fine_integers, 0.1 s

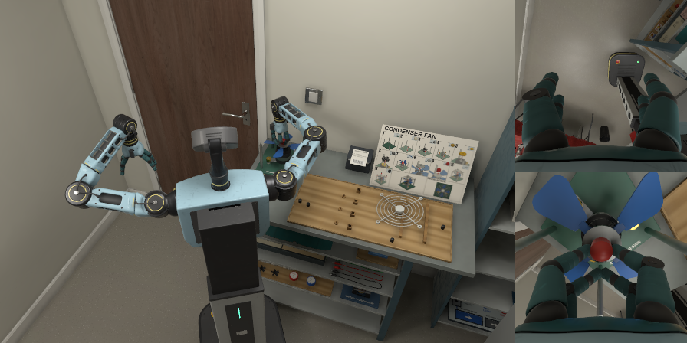R 572 -331 149, 0 0 -100, -96 -28 0, 22, tips 19 -18 130, 19 19 131, -19 6 126, -19 -5 126. L 340 322 314, 0 0 -100, 0 -100 0, 112, tips 19 66 131, 19 -66 131, -19 -66 131, -19 66 131. Base. Camera -994 19 1457, 72 -11 -69, -18 -98 -4
57180,-33141,14883,25142,-18811,-9,2152,1864,-1826,13047,1857,1945,13056,-1857,573,12636,-1857,-485,12622,33956,32198,31361,-31410,4,26,11170,1857,6607,13106,1857,-6607,13105,-1857,-6608,13105,-1857,6608,13105,0,0,0

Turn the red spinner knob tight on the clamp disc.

58301,-33188,14917,17642,-25969,-38,695,1876,325,12158,1857,-1225,11470,-1857,-1064,11707,-1857,1130,11692,33919,32184,31347,-31413,3,34,11170,1857,6611,13104,1857,-6607,13105,-1857,-6607,13105,-1857,6614,13101,-8,6,-1
